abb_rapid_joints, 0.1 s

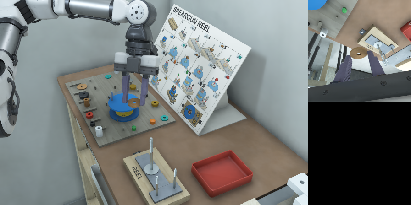R joints -61 108 80 118 44 87 84, 577 -69 1023, -33 -26 -91, 62 -79 0, 37. Torso joints 614. Base. Camera 191 -638 1503, 51 64 -58, 78 -62 0
MoveAbsJ [-60.8,108.3,79.9,118.0,44.4,87.0,83.6], vmax, fine, tool0;
g_MoveTo 36.8;
Set_torso [614.0];
Set_base [0.0,0.0,0.0];

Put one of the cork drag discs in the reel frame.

MoveAbsJ [-52.3,108.5,78.6,118.2,44.2,83.7,75.0], vmax, fine, tool0;
g_MoveTo 27.5;
Set_base [0.1,0.0,0.0];
